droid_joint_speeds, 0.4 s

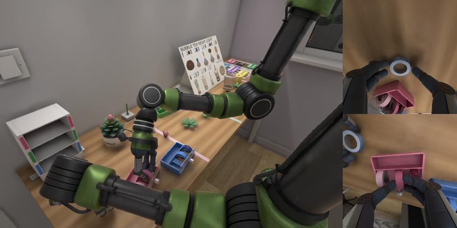R joints -28 5 96 43 -82 121, 423 72 856, -10 11 -99, 1 -99 -11, 11, tips 0 -14 145, 12 13 146, -12 13 146. L joints 6 4 94 35 -74 141, 512 183 824, -13 -18 -97, 82 -57 -1, 50, tips 0 34 145, 12 -32 146, -12 -33 147. Torso joints 667. Base. Camera 240 413 1354, 24 -78 -58, -95 -32 4

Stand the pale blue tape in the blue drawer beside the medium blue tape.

[-0.14, 0.09, -0.09, -0.26, -0.04, 0.15, 1.00, 0.000, 0.000, 0.000, 0.000, 0.000, 0.000, 0.000, 0.000, 0.000, 0.00, 0.00, -0.01, 0.00, 0.01, 0.00, 0.69, 0.000, -0.002, -0.001, 0.000, -0.002, -0.001, 0.000, 0.000, -0.001, 0.000, 0.000, 0.000, 0.000]
